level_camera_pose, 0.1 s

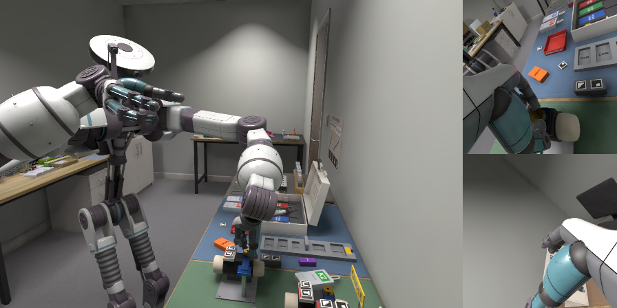R -136 32 605, 97 18 -15, -18 13 -98, 119, tips 21 -14 152, 30 130 154, 6 130 155. L 50 525 848, 0 100 0, 38 0 -92, 9, tips 25 -37 133, 26 -77 136, 9 -56 79. Base. Camera 626, 0 22 97, 100 0 0
R466508401597518485482513402119t500500500i500500500m500500500 L513631462500600500538500408009t500500500i500500500m500500500 B500500500

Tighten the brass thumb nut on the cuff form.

L512631462500600500538500408010t500501500i500499500
